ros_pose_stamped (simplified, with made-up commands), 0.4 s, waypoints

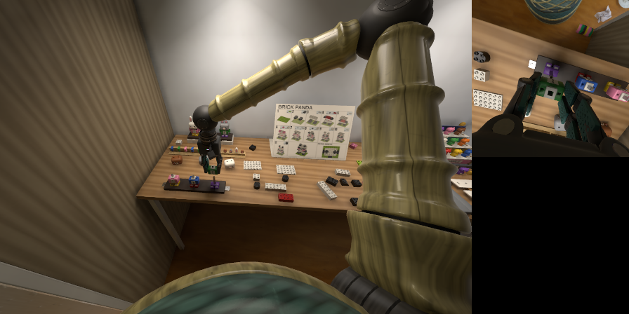R 626 -65 893, 0 0 -100, 35 94 0, 43. Base. Head -16 41. Camera 131 -24 1377, 72 -21 -66, -28 -96 0
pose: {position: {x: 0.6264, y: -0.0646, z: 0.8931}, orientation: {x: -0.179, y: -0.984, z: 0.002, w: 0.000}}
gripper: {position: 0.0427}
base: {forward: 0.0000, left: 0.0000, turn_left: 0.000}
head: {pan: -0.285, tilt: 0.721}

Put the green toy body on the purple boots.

pose: {position: {x: 0.6158, y: -0.0620, z: 0.8748}, orientation: {x: -0.180, y: -0.984, z: 0.001, w: 0.000}}
gripper: {position: 0.0306}
head: {pan: -0.283, tilt: 0.721}
